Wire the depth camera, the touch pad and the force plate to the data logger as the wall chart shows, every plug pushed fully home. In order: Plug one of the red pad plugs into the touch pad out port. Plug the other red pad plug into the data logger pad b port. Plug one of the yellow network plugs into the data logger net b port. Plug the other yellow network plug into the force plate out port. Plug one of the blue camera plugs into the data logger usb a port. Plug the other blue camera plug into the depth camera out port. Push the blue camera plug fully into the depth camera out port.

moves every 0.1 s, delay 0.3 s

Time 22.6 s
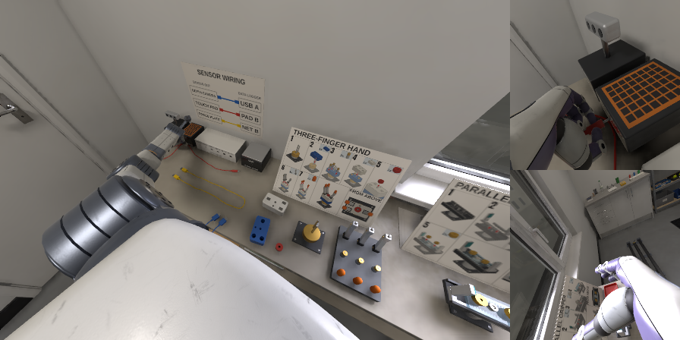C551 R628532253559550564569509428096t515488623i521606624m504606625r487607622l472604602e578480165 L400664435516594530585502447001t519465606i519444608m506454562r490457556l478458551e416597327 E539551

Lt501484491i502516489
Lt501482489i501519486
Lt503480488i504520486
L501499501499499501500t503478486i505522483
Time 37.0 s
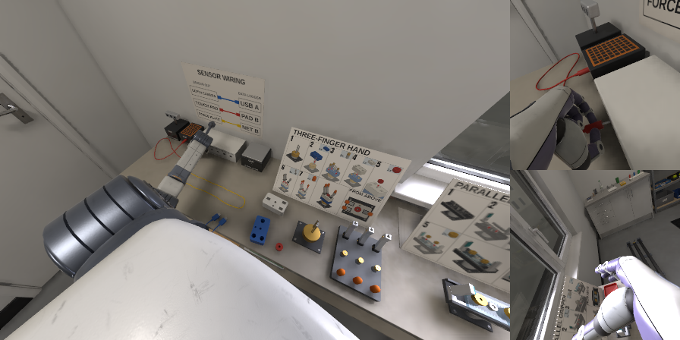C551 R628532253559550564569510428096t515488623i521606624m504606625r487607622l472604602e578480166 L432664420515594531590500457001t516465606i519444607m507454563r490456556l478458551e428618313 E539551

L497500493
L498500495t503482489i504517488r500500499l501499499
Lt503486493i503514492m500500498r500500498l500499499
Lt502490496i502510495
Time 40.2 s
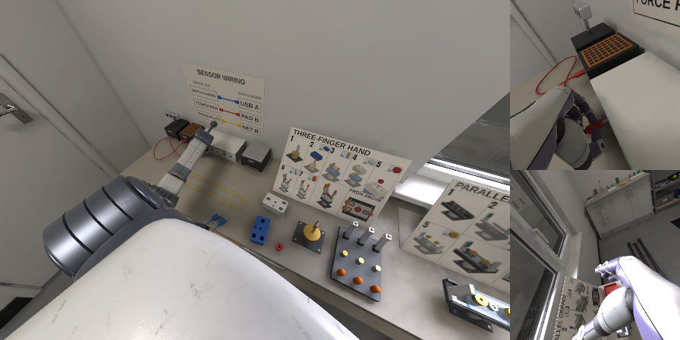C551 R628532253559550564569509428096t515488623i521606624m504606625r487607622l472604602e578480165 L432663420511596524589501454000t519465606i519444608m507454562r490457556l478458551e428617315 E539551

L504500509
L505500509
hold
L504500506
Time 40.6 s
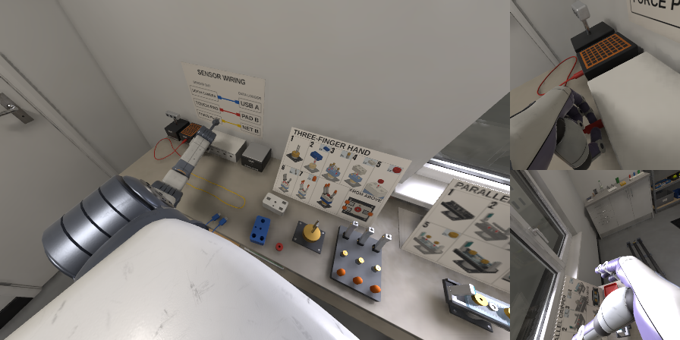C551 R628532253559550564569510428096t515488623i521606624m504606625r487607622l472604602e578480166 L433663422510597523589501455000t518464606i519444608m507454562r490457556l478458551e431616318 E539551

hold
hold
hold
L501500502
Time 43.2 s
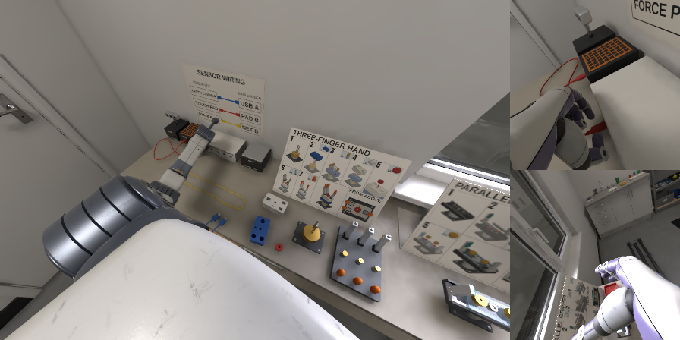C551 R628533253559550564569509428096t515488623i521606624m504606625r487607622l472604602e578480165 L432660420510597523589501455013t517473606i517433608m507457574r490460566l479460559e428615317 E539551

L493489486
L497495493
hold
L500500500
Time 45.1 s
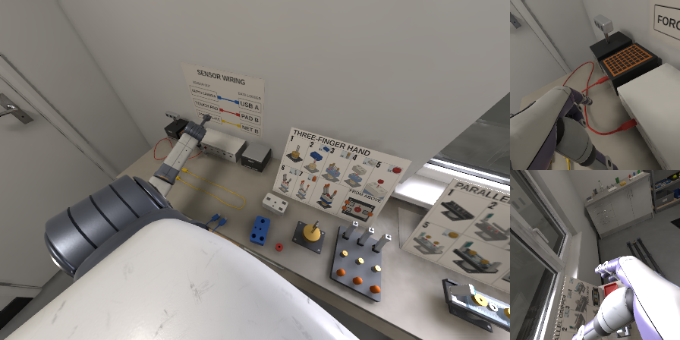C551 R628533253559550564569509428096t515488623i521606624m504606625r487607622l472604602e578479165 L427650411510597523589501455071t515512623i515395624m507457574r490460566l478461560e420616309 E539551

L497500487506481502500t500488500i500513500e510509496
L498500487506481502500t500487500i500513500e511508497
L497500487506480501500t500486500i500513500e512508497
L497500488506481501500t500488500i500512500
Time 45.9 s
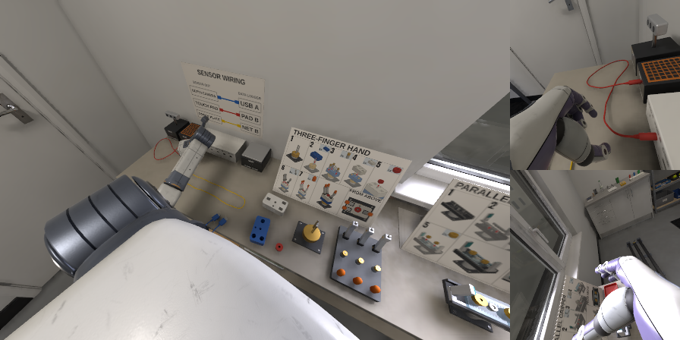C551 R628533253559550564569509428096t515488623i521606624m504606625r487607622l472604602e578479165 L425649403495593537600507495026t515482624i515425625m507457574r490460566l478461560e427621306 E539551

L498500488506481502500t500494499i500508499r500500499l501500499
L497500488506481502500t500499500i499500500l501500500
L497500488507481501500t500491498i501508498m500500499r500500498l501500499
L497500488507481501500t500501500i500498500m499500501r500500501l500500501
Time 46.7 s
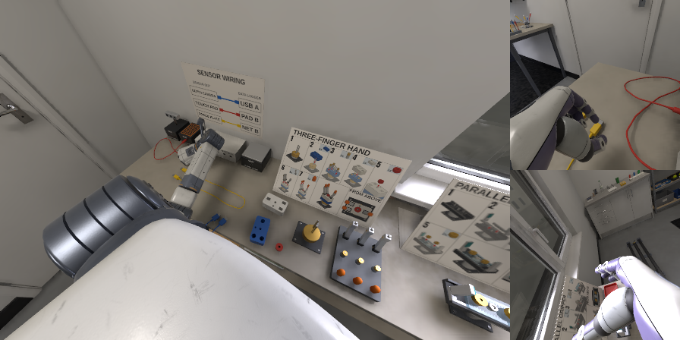C551 R628533253559550564569509428096t515488623i521606624m504606625r487607622l472604602e578479165 L422648393469584544587507549011t515472624i516435624m506457574r490460566l479461559e441626306 E539551

L494509479506482502500e528506493
L493510478505483501500e527506492
L494511479504486501500e523505491
L494509482503489501500e516504492
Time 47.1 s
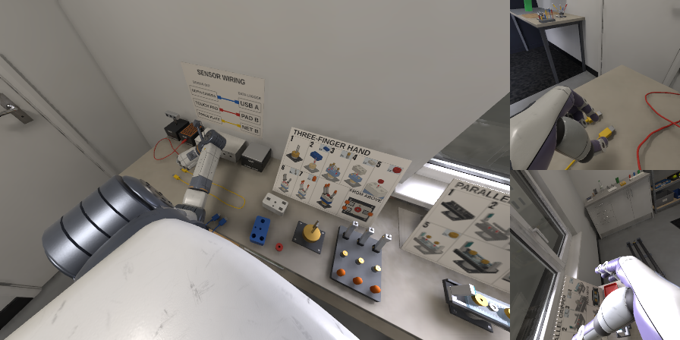C551 R628533253559550564569509428096t515488623i521606624m504606625r487607622l472604602e578479165 L419650387456580541572504569016t515475624i515431626m506457575r490460566l479461560e453629305 E539551

L496507486503492501500
L497506490502494501500
L498504494
hold
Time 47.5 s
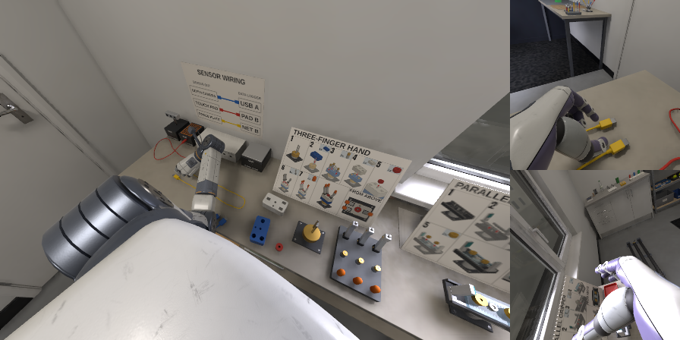C551 R628533253559550564569509428096t515488623i521606624m504606625r487607622l472604602e578479165 L417653379448577537559501581016t515475624i515431626m506457575r490460566l479461560e460631301 E539551

hold
hold
L494505501
L488511502
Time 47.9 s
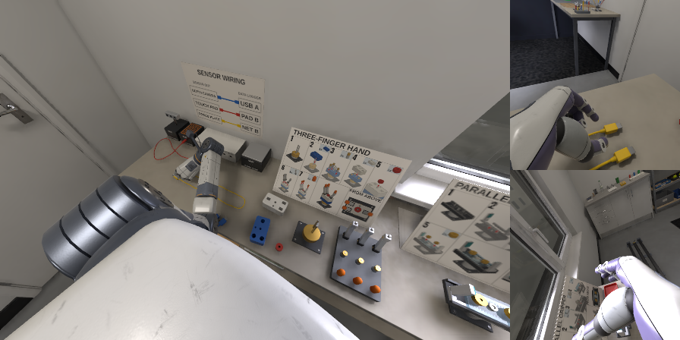C551 R628533253559550564569509428096t515488623i521606624m504606625r487607622l472604602e578480165 L416655377446576536556500583016t515475624i515431626m506457575r490460566l479461560e460631301 E539551

L481517503
L479521503
L481522503
L487520502
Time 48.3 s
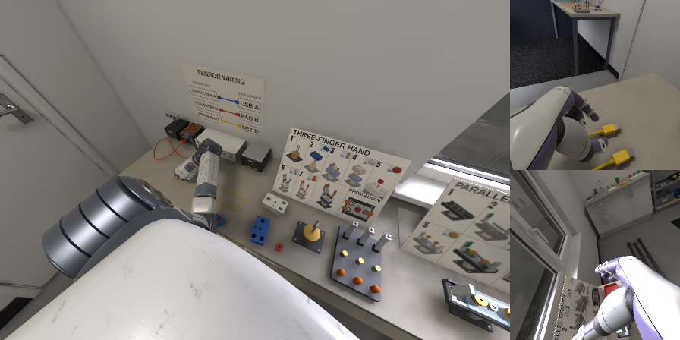C551 R628533253559550564569509428096t515488623i521606624m504606625r487607622l472604602e578480165 L412658378446577536556500583016t515475624i515431626m506457575r490460566l479461560e458631301 E539551

L493515501
L497511501
L499506500
hold
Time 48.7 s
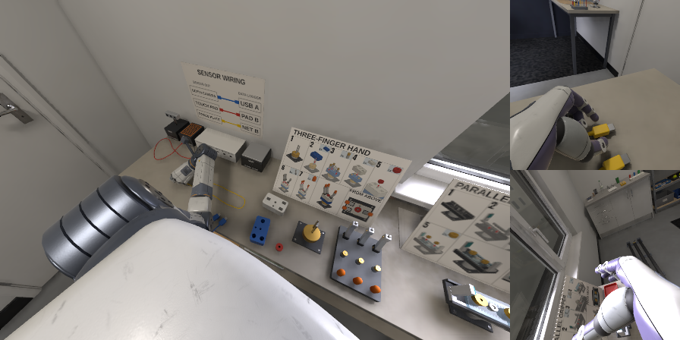C551 R628533253559550564569509428096t515488623i521606624m504606625r487607622l472604602e578480165 L407665379446576536556500583016t515475624i515431626m506457575r490460566l479461560e456631302 E539551

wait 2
L500500500500501500500t499495500i500506500
L500500499500502500500
Lt499495500i500507500
Lt500495500i501507500
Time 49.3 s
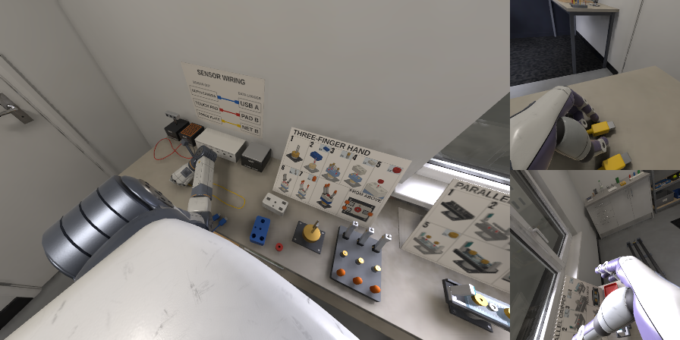C551 R628533253559550564569509428096t515488623i521606624m504606625r487607622l472604602e578480165 L407667379446576536556500583016t516475624i515432626m506457575r490460566l479461560e456631302 E539551

Li501507500
Lt500495500i501507500
Lt500492498i501510497m500500499r500500499l500500499
Lt502476490i504525488m501500497r500500497l500500498
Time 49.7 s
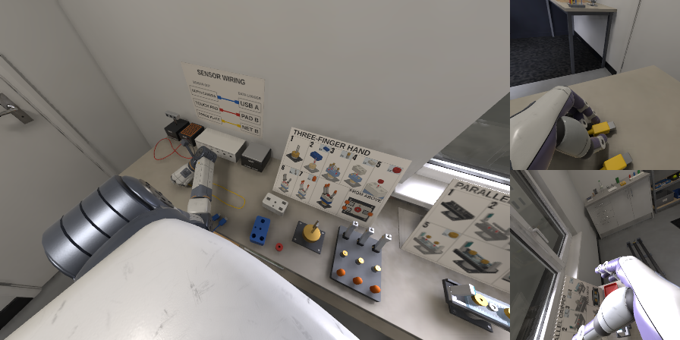C551 R628533253559550564569509428096t515488623i521606624m504606625r487607622l472604602e578480166 L407667379447576537557500582007t515470625i516439626m506457575r490460566l479461560e456631301 E539551

L500497501t503468486i506531483l501500497
L500493501500501500500t502475490i504523489m500500497r500500497l501499497
L503482501500503500500t502480493i502519492m500500497r500500497
L508473501500506500500i503519492m500500497r500500497l501499497
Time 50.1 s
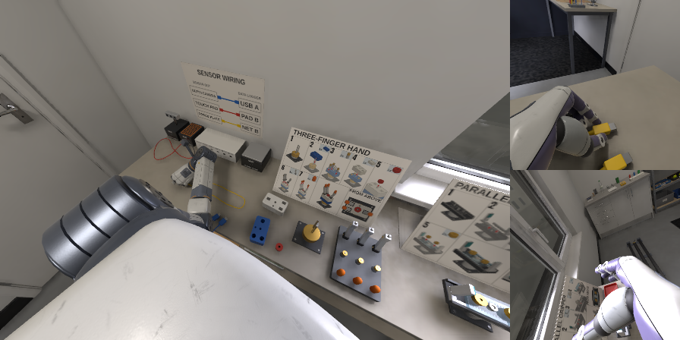C551 R628533253559550564569509428096t515488623i521606624m504606625r487607622l472604602e578480165 L407667379447576537557500582003t515468624i517443626m506457573r490460565l478461559e456631301 E539551

L521467505500511500500t503480493m500500497r500500497e500503492
L532469509500515500500e502503492
L536480510500518500500t503478491i504522490m500500497r500499497l500500498e503503489
L534490510500519500500t504474489i505526488m500500497l500500498e502504486
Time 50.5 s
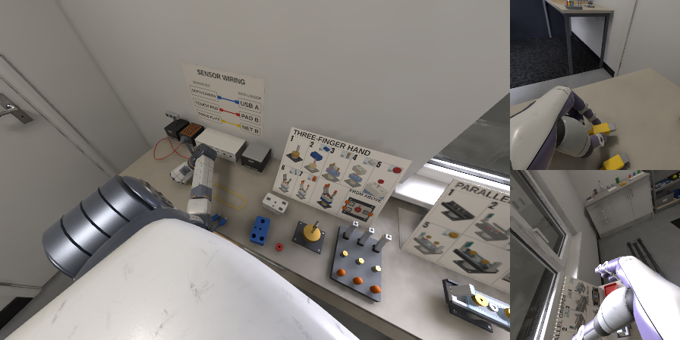C551 R628533253559550564569509428096t515488623i521606624m504606625r487607622l472604602e578479165 L409660379449577540561500579003t515467624i516442626m506456569r490460561l479460555e456632299 E539551

L532497509500520500500t504470486i506529484m500500497r500499497l500500498
L531498509500521500500t504477491i503523489m500500497l500499498
L531498509500521500500t503481493i503519491r500499498
L531498508500521500500m500499498
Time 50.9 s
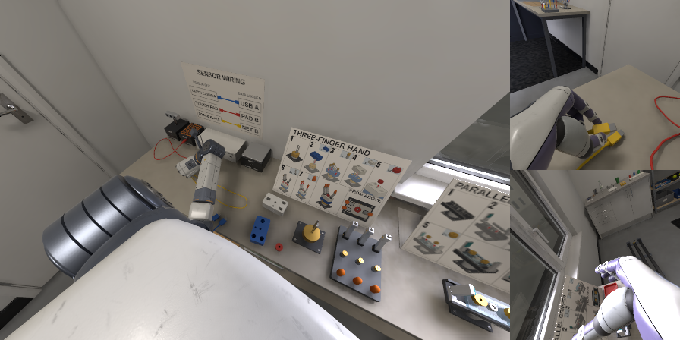C551 R628533253559550564569509428096t515488623i521606624m504606625r487607622l472604602e578480165 L422653383460577550578500562003t515467624i517442626m506456566r490459558l479460553e456633294 E539551

L531497509500521500500r499498499l500499499e488501489
L531497509500522500500e477499493
L530497510500521500500t504479492i502522490e476498495
L530498509500521500500t504475490i503526488e483499495
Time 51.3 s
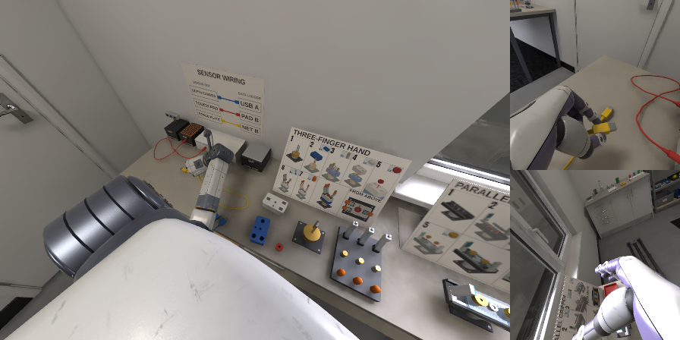C551 R628533253559550564569509428096t515488623i521606624m504606625r487607622l472604602e578479165 L435652387475577559592500539003t515467624i518442625m506456563r490459556l478459551e455634289 E539551

L530499509500521499500t504476491i503525489e488499494
L529501509500522500500t503481493i504520492
L525505508500521500500
L521510507500521500500t503479492i502522490e489500490
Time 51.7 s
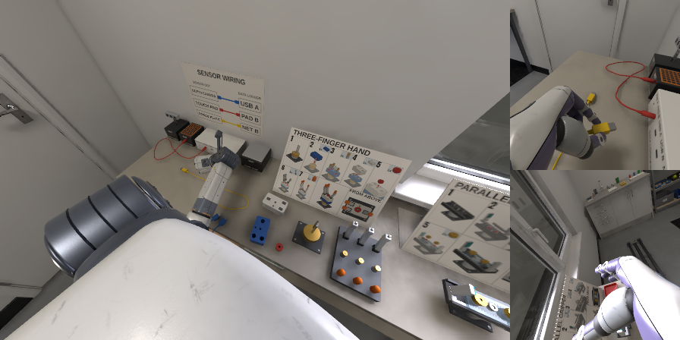C551 R628533253559550564569509428096t515488623i521606624m504606625r487607622l472604602e578480165 L447651391492577563599500512003t516467624i516442625m507455563r490457556l478458550e448634287 E539551

L519513506500521499500t504475490i500527487e488500490
L518513506500521499500t506471487i499530483
L516512506500519500500t509468485i502534481
L514510505500516500500t510464481i506536478
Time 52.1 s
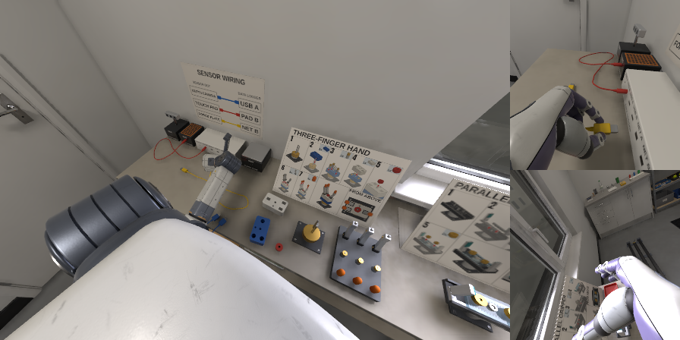C551 R628533253559550564569509428096t515488623i521606624m504606625r487607622l472604602e578480165 L457653394510577563599500484002t514466623i523443626m507455563r490457556l478458550e444633284 E539551

L511509504500513500500t510464482i507535480
L508506503500509500500t506471487i506528486m500499499r500499499
L504503502500505500500t502479492i504521491m500499498l500499499
Lt499482493i503519492m500500499
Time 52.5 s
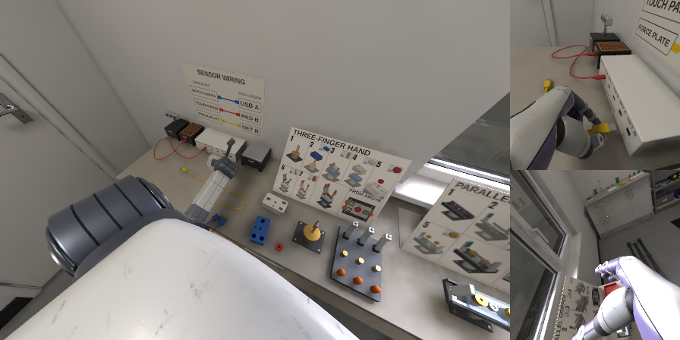C551 R628532253559550564569509428096t515488623i521606624m504606625r487607622l472604602e578480165 L463657395523577559593500463003t516467624i516443625m507455563r490457556l478458550e439632283 E539551

Ll500500501
Lm500500501
hold
L500500501500501501500
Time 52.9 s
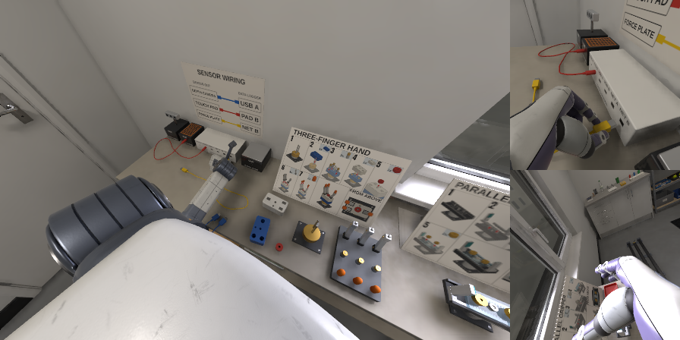C551 R628532253559550564569509428096t515488623i521606624m504606625r487607622l472604602e578480165 L466659396528577557590500455003t520467624i516442625m507455561r490456555l478457550e437632284 E539551

L500500502501504503500
L501501503502505504500t499481494r500500501
L501501503502505503500
L501500502501504502500
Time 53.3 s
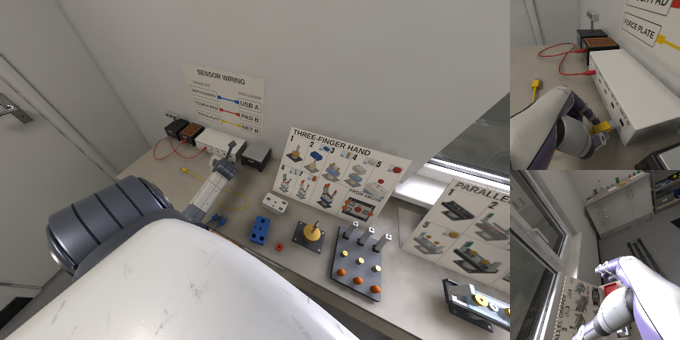C551 R628532253559550564569509428096t515488623i521606624m504606625r487607622l472604602e578480165 L466659396528577557589501455004t519467624i516442625m507455562r490456555l478458551e437632284 E539551

L500500501
hold
Lt499481493
hold
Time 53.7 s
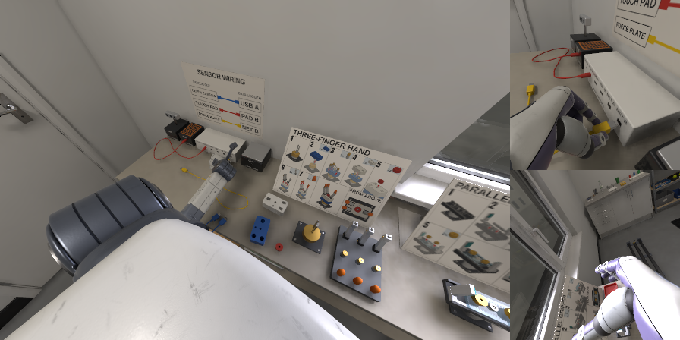C551 R628532253559550564569509428096t515488623i521606624m504606625r487607622l472604602e578480165 L466659397529577557586505450004t518467624i516442625m507455562r490456556l478458551e435631284 E539551

hold
L500500502
L501500505
L501500506
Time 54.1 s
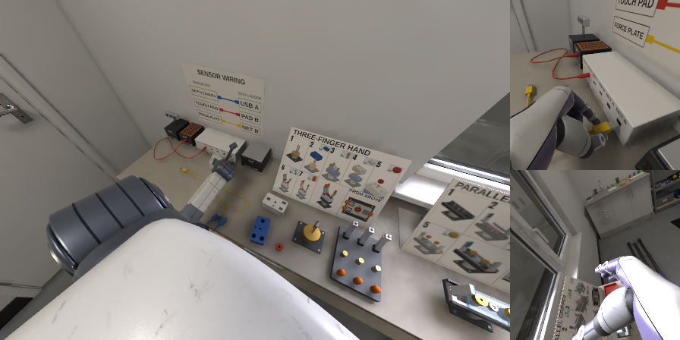C551 R628532253559550564569509428096t515488623i521606624m504606625r487607622l472604602e578480165 L466659397529577557586505449004t516467624i516442625m507455562r490456556l478458551e435631284 E539551

L502500505
L502500504
L502500504
L501500504
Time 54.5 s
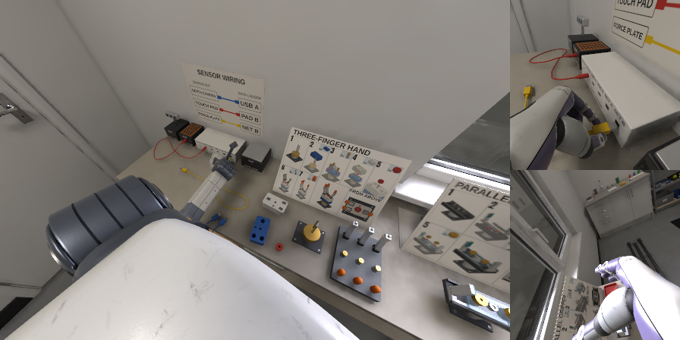C551 R628532253559550564569509428096t515488623i521606624m504606625r487607622l472604602e578480165 L466659399529577557586505449004t516467624i516442625m507455562r490456556l478458551e435631285 E539551

L501500503
Lt502479492i504522490
Lt504475490i505526488
Lt505471487i506530484
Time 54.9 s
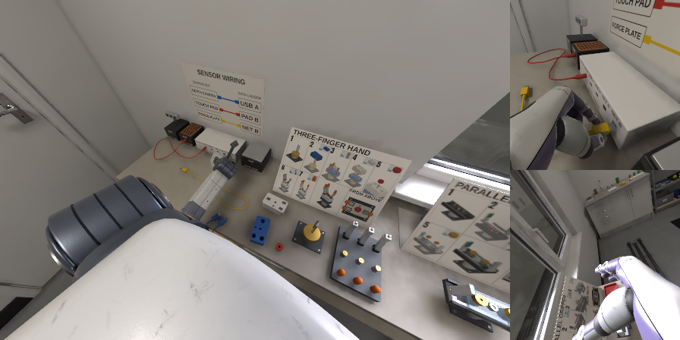C551 R628532253559550564569509428096t515488623i521606624m504606625r487607622l472604602e578480165 L467659400529577557586505449004t515467624i516442625m507455562r490456556l478458551e436631287 E539551

Lt506467484i505534481
Lt507464482i507537478
L501500499t508461478i508540474
L500500497e496499498
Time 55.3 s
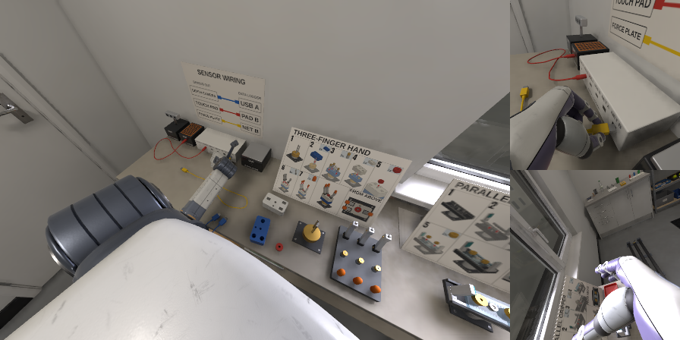C551 R628532253559550564569509428096t515488623i521606624m504606625r487607622l472604602e578480165 L467659401529577557586505449003t513466624i516442625m507454562r490456556l478458551e436631287 E539551

L498500494t509461479e494498496
L496500493t508468484i507535480r500500499l501500499
L496500494t507475490i505529486m500500499r500499498l500500499
Lt505483494i503521491
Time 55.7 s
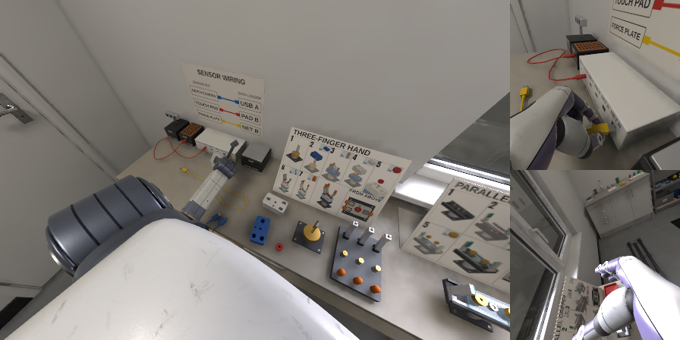C551 R628532253559550564569509428096t515488623i521606624m504606625r487607622l472604602e578479165 L467659400529577557586505449002t513465623i517442626m507454562r490456556l478458551e435631286 E539551

Li503520492
Lt503481493r500501501l501500500
hold
hold
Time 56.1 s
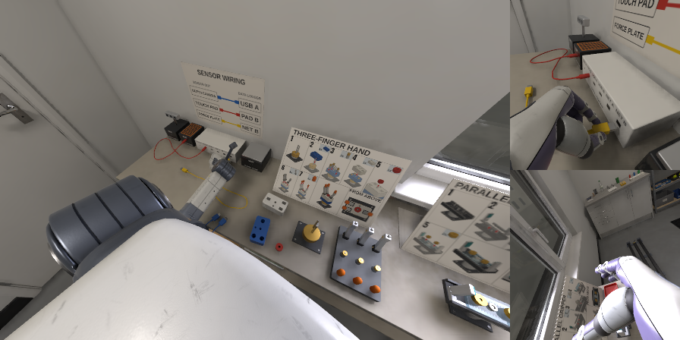C551 R628533253559550564569509428096t515488623i521606624m504606625r487607622l472604602e578480166 L466659398529577557586505449004t516467624i516442625m507454562r490456555l477458550e434631285 E539551

L500500502
L500501504
L500501505m500500501
L501501505
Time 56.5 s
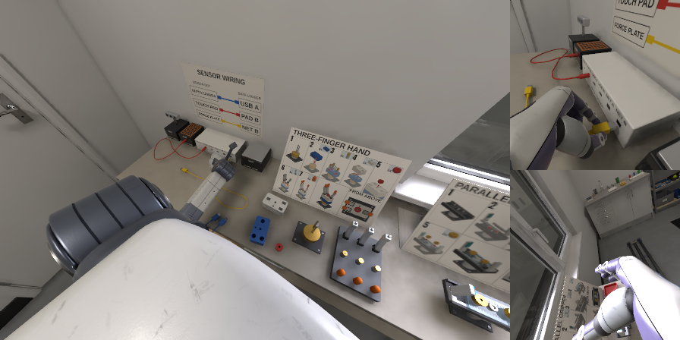C551 R628533253559550564569509428096t515488623i521606624m504606625r487607622l472604602e578480165 L466659398529577557586505449004t517467624i516442626m507454561r490457555l478458550e434631285 E539551

L502500505
L502500504
L502500503
L502500504t502477492i505525489l500500501
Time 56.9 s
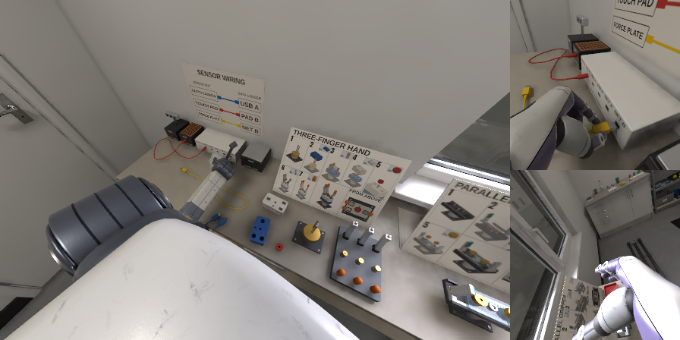C551 R628533253559550564569509428096t515488623i521606624m504606625r487607622l472604602e578480165 L466660400529577557586505449004t517467624i516442626m507454562r490457556l478458550e435631286 E539551

Lt503473489i506529486
Lt504469486i507532483
Lt506465483i508535480
Lt507462480i509538476
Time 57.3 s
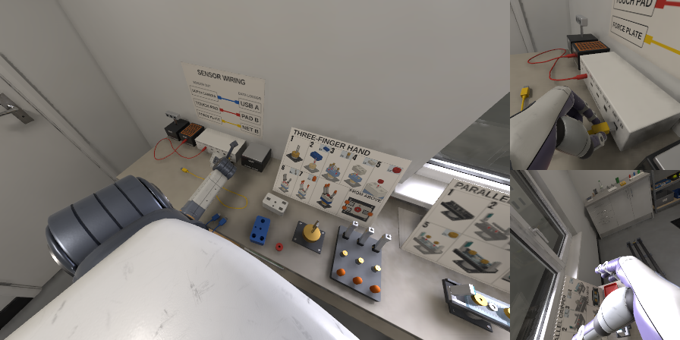C551 R628533253559550564569510428096t515488623i521606624m504606625r487607622l472604602e578480166 L466660401528577556586505449004t515467624i516442626m507454562r490457556l478458551e436631287 E539551

Lt507460478i509540474
L502500501
L501500499t507461479
L499500496
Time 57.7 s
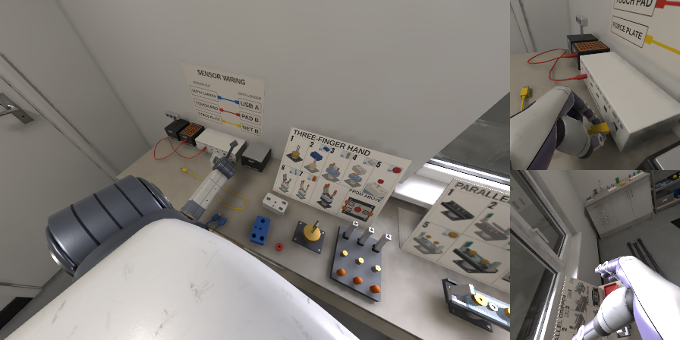C551 R628533253559550564569509428096t515488623i521606624m504606625r487607622l472604602e578480166 L466660401528578556586505449003t515466624i516442625m507454562r490457556l478458551e436631287 E539551

L497501493t506464481i509538477
L497500493t504471487i506532483m500500499r500499499l500500499
Lt503478492i504525489
Lt503482494i504520492
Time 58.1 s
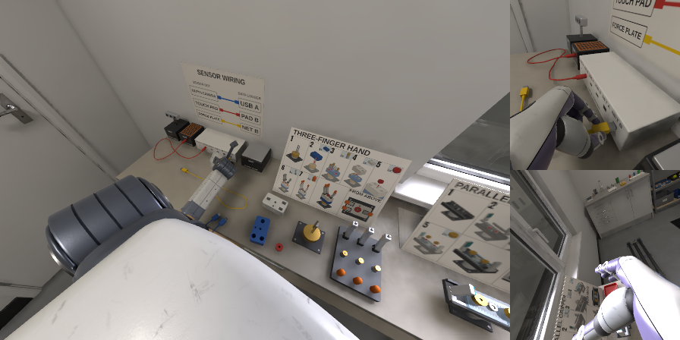C551 R628533253559550564569509428096t515488623i521606624m504606625r487607622l472604602e578479165 L466660400529577556586505449003t516466624i516442625m507454562r490457556l478458551e435631285 E539551

hold
Li500520491m500500501
hold
hold
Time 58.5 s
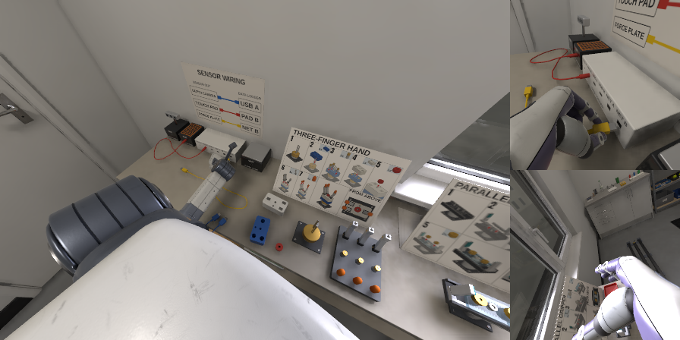C551 R628533253559550564569509428096t515488623i521606624m504606625r487607622l472604602e578480166 L465659398529577557586505449004t515467624i519442626m507454561r490456555l477458550e434631285 E539551

Lt505480493i504519492r500501501l501500501
L500500500500499500500
L500499501499496498500
L501498501498493496500
